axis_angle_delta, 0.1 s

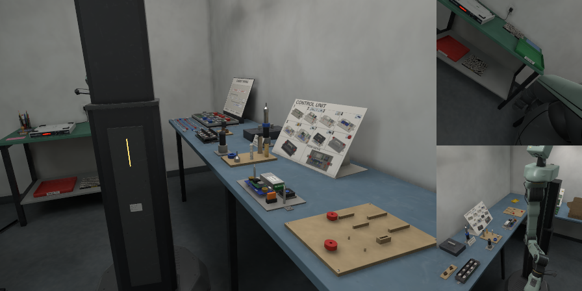R 480 235 979, 1 0 -100, 100 5 1, 79, tips 19 -11 148, 19 122 149, 8 52 90, -13 48 80. Base. Camera -1249 -179 1255, 95 -15 -27, -17 -99 -5

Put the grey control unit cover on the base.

position: -0.1 0.0 0.0; rotation: -0.02 -1.00 -0.02 0.1; gripper: 7.9; thumb: 0.0 0.0 0.0; index: 0.0 -0.1 0.0; middle: 0.0 0.0 -0.1; ring: 0.0 0.0 0.0
base: 3.2 0.0 0.0
